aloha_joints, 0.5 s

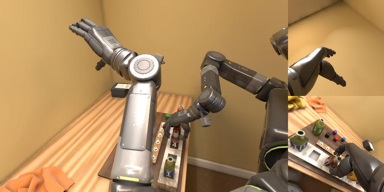R joints 116 9 -96 122 63 -82 97, 386 82 104, 2 1 -100, 94 35 2, 49, tips 15 15 124, 24 78 125, 7 79 125, -10 40 65, -21 39 59. L joints 103 59 -54 113 20 -56 60, 604 275 487, 94 0 -34, -34 0 -94, 96, tips 15 12 123, 21 -106 124, 4 -106 125, -13 -107 122, -28 -104 102. Torso joints 173. Camera 199 528 574, 55 -68 -49, -78 -62 -2
[1.802, 1.022, -0.951, 1.971, 0.344, -0.984, 1.051, 1.00, 0.015, 0.012, 0.123, 0.021, -0.106, 0.124, 0.004, -0.106, 0.125, -0.013, -0.107, 0.122, -0.028, -0.104, 0.102, 2.024, 0.165, -1.667, 2.134, 1.097, -1.432, 1.697, 0.51, 0.015, 0.015, 0.124, 0.024, 0.078, 0.125, 0.007, 0.079, 0.125, -0.010, 0.040, 0.065, -0.021, 0.039, 0.059, 0.173]

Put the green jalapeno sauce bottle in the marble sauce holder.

[1.806, 1.021, -0.950, 1.968, 0.348, -0.984, 1.048, 1.00, 0.015, 0.012, 0.123, 0.021, -0.106, 0.124, 0.004, -0.106, 0.125, -0.013, -0.107, 0.122, -0.028, -0.104, 0.102, 2.051, 0.094, -1.527, 1.811, 1.311, -1.210, 1.054, 0.51, 0.015, 0.015, 0.124, 0.024, 0.078, 0.125, 0.007, 0.079, 0.125, -0.010, 0.040, 0.066, -0.021, 0.039, 0.059, 0.171]
